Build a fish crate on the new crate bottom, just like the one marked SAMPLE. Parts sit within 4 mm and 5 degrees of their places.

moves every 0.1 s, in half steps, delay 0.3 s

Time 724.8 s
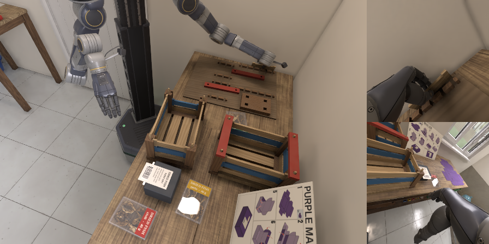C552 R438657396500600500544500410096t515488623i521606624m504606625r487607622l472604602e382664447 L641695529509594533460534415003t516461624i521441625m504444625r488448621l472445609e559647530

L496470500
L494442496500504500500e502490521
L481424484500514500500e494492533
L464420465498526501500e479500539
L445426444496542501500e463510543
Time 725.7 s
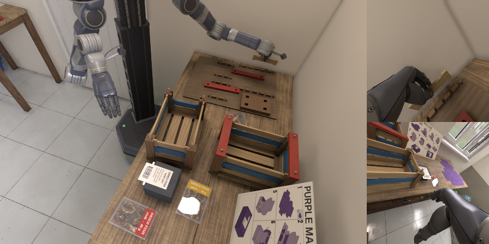C552 R438657396500600500544500410096t515488623i521606624m504606625r487607622l472604602e382664446 L632675519516595528440532427003t516461624i521441625m504445625r488448621l472445609e551647542

L423444415496564506500t499485494e483496522
L423446415498564505500e492492516
L421448416498564505500e496494510
L418450419498566505500e498496501
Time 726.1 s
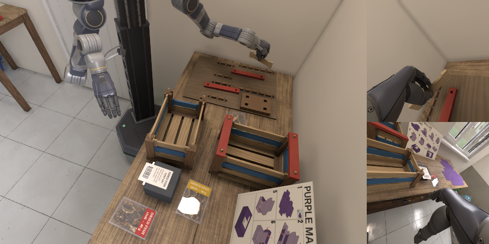C552 R438658396500600500544500410096t515488623i521606624m504606625r487607622l472604602e382664446 L616662500525596516412529461003t516461624i521441625m504445625r488448621l472445609e545648548

L413454419499566507500e507494501
L411458419499568507500e517488500
L410464420499570507500e523484497
L405468424500570506500e529482492
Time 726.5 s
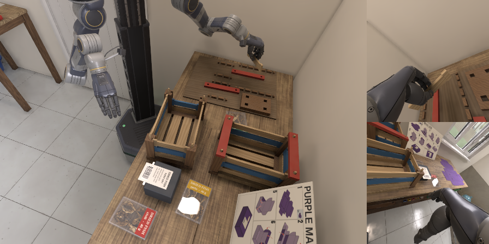C552 R438658396500600500544500410096t515488623i521606624m504606625r487607622l472604602e382664446 L598651482526597503404526507003t516461624i521441625m504445625r488448621l472445609e545647549

L400472424500570506500e535480486
L399478426500570506500e539478478
L397482427502570506500
L394486430502572506500
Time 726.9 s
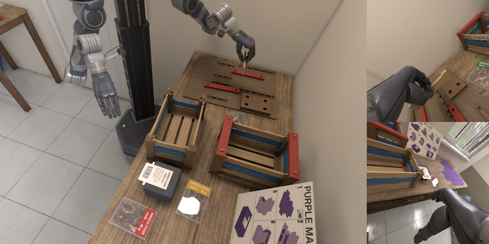C552 R438658396500600500544500410096t515488623i521606624m504606625r487607622l472604602e382664446 L578644464520598491419522554003t516461624i521441625m504445625r488448621l472445609e552643548

L391492434502572506500
L390496435504570505500e550482437
L388498437504570505500e551472423
L388498437504570505500
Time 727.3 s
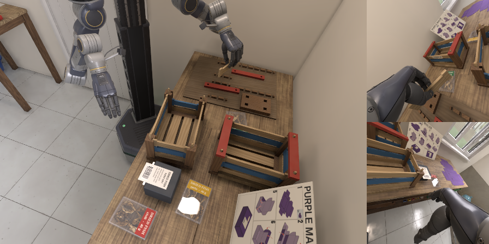C552 R438658396500600500544500410096t515488623i521606624m504606625r487607622l472604602e382664446 L555641449510598486457517589003t516461624i521441625m504445625r488448621l472445609e561639539

L390500436503570503500
L395510439503566503500
L407524447503556503500i499510496r500501500e512494411
L439542466501536502500
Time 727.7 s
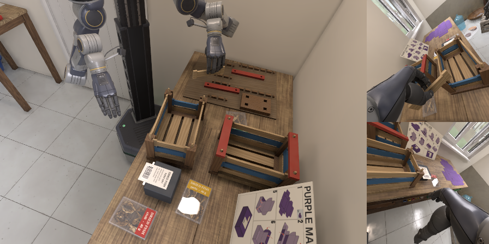C552 R438658396500600500544500410096t515488623i521606624m504606625r487607622l472604602e382664446 L531641435501599487508513599003t516461624i521441625m504445625r488448621l472445609e572633519

L468556485500518500500
L487556494499508503500
L497548499
L500528500
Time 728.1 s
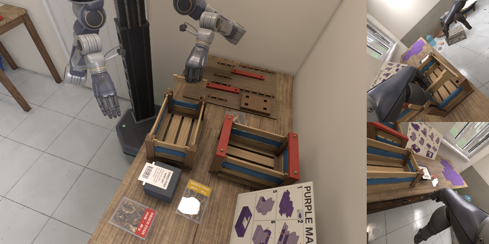C552 R438658396500600500544500410096t515488623i521606624m504606625r487607622l472604602e382664446 L514648426497599490541510591003t515461624i520442625m504445625r487447622l472445609e572636508

hold
L498500501
hold
hold
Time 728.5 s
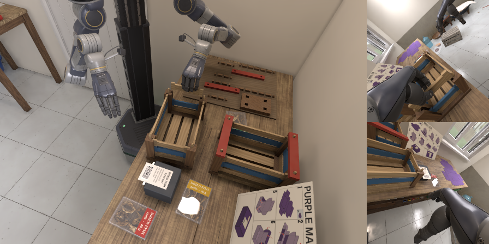C552 R438657396500600500544500410096t515488623i521606624m504606625r487607622l472604602e382664446 L513656425495599490543511590003t515461624i520442625m504445625r487447622l472445609e568640511

hold
hold
hold
L503500501
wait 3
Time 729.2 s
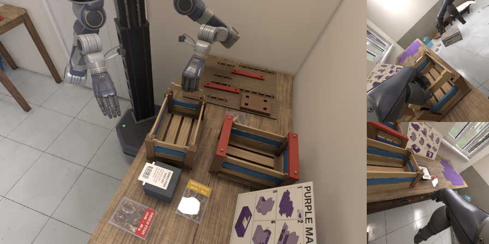C552 R438658396500600500544500410096t515488623i521606624m504606625r487607622l472604602e382664446 L513656425495599490543511590003t515461624i520442625m504445625r487447622l472445609e568640511

L499508503501496497500
L499516503500494496500
L499514503
L501508502
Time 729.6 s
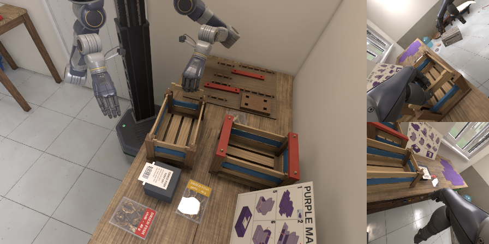C552 R438658396500600500544500410096t515488623i521606624m504606625r487607622l472604602e382664446 L514657425496599490542510590003t515461624i520442625m504445625r487447622l472445609e568641511

L499508503t499486495i500509497r500502499
L498510501
L498510501
L501510502
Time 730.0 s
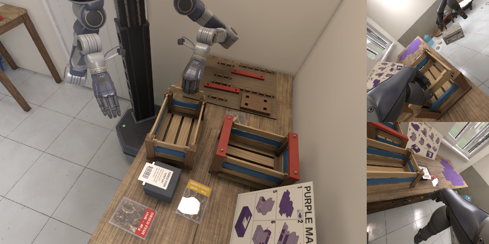C552 R438658396500600500544500410096t515488623i521606624m504606625r487607622l472604602e382664446 L514660425497599490541510591003t515461624i520442625m504445625r487447622l472445609e567642513

hold
L499502503
hold
hold
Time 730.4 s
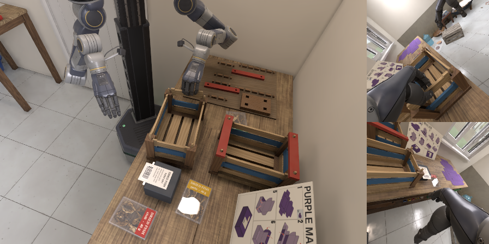C552 R438658396500600500544500410096t515488623i521606624m504606625r487607622l472604602e382664446 L514662425498599490541510591003t515461624i521442625m504445625r487448621l472445609e566643514

hold
L500480500503500507500
L502462499508500514500
L503456501509502518500e519476482
L500460500507502517500e514480488
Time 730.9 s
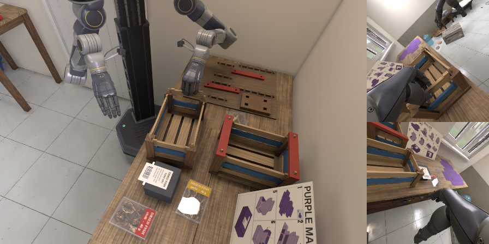C552 R438658396500600500544500410096t515488623i521606624m504606625r487607622l472604602e382664446 L514661425495599491541510591003t515461624i521442625m504445625r487448622l472445609e567643513

L500476500504500511500
L499492503501500504500
hold
hold
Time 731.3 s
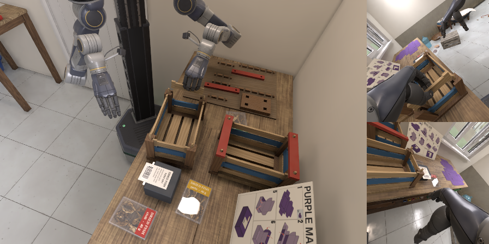C552 R438658396500600500544500410096t515488623i521606624m504606625r487607622l472604602e382664446 L514653425484599497540509591003t515461624i521442625m504445625r487447622l472445609e569639510

hold
L496512501500500496500
L496522501500500494500
L496526501499498492500
L496524501499498492500
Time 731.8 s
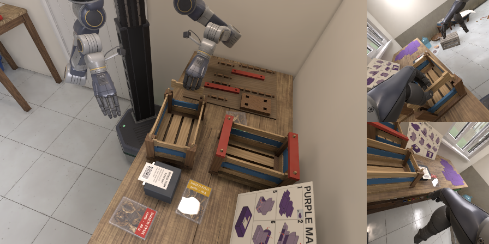C552 R438658396500600500544500410096t515488623i521606624m504606625r487607622l472604602e382664446 L514653425485599497540509591003t515461624i521442625m504445625r487447622l472445609e569639510

L497516503
L499508503
L501508502
L501510502
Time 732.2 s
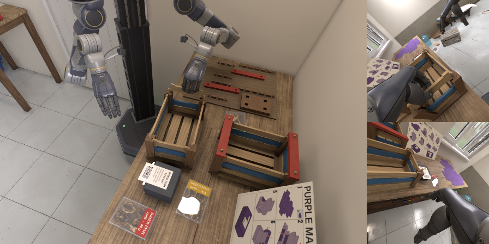C552 R438658396500600500544500410096t515488623i521606624m504606625r487607622l472604602e382664446 L513659425490599496540507591003t515461624i521442625m504445625r487447622l472445609e568641511

L498510501m500503499
L498510501
hold
hold
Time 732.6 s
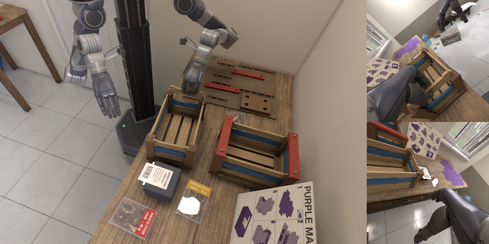C552 R438658396500600500544500410096t515488623i521606624m504606625r487607622l472604602e382664446 L513661425490599496540507591003t515461624i521442625m504445625r487447622l472445609e567642512

hold
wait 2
L499520503502498499500
L499538503501498497500
L500540500
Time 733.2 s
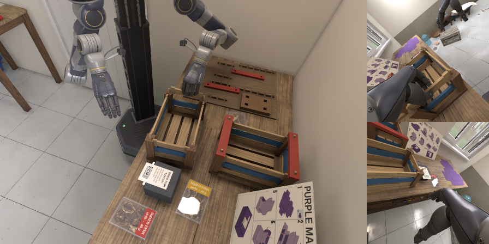C552 R438658396500600500544500410096t515488623i521606624m504606625r487607622l472604602e382664446 L513662425490599496540507591003t515461624i521442625m504444625r487447622l472445609e567642512

L500532500e494506511
L499518503e500500504
hold
L501500502502500499500
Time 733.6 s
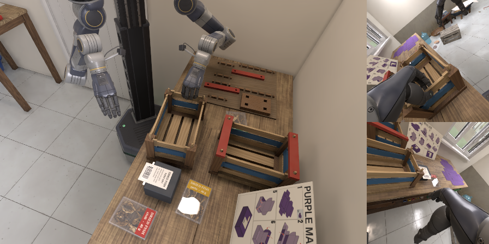C552 R438658396500600500544500410096t515488623i521606624m504606625r487607622l472604602e382664446 L513669425491600497539506592003t515461624i521442625m504444625r487447622l472445609e564645515

hold
hold
Lt499488496i500507498
Lt500496499i500503499m500501500r500501500
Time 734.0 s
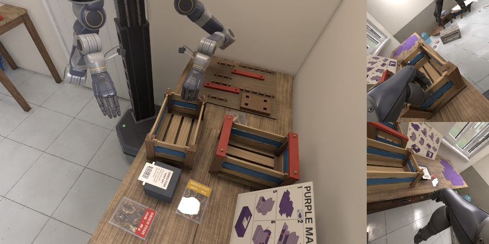C552 R438658396500600500544500410096t515488623i521606624m504606625r487607622l472604602e382664446 L513671425492600497539506592003t515461624i521442625m504444625r487447622l472445609e565645515

Lt500501500i500499500m500499500r500499500l500499500
Lt500502500i500498500m500498500r500498500l500498500
Lt500503500i500497500m500496500r500496500l500496500
Lt500503500i500496500m500496500r500496500l500496500
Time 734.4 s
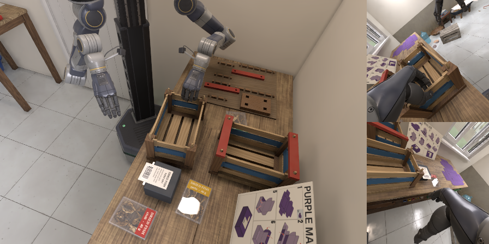C552 R438658396500600500544500410096t515488623i521606624m504606625r487607622l472604602e382664446 L513671425492600498539506592004t515462624i521442625m504444625r487447622l472445609e565645515

Li500497500
Lt500503500i500499500m500498500r500494500l500494500
Li500501500
Lm500499500
